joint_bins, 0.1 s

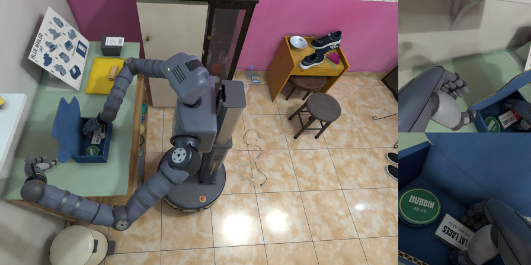R joints 71 24 -88 103 34 -81 81, 552 -22 19, 4 0 -100, 100 3 4, 58, tips 15 7 124, 21 81 126, 4 81 125, -12 81 122, -28 82 110. L joints 62 40 -28 79 85 -83 36, 626 208 237, -21 -69 -69, -98 14 17, 31, tips 15 -24 124, 21 -70 125, 4 -70 125, -12 -71 122, -27 -72 109. Torso joints 604. Base. Camera 88 562 1184, -8 -47 -88, -100 1 8

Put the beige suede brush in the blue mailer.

129 128 129 130 129 126 128 144 128 129 128 128 128 128 128 128 128 128 128 128 128 128 128 128 128 128 128 128 128 128 83 128 128 128 128 128 128 128 128 128 128 128 128 128 128 128 128 128 128 128
